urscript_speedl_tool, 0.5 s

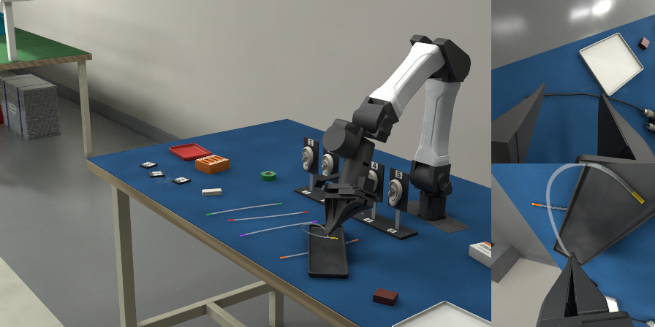R 169 637 1455, -24 84 -49, 78 47 42, 0. L 506 574 967, -72 67 16, 8 -15 99, 75. Camera 699, 0 32 95, 100 1 0

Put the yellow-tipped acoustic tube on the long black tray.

speedl(in_tool([-0.077, -0.018, 0.111, 0.02, -0.16, 0.12]), a=5) # right
rq_move(255) # right
speedl(in_tool([0.000, 0.000, 0.000, 0.00, 0.00, 0.00]), a=5) # left
rq_move(0) # left
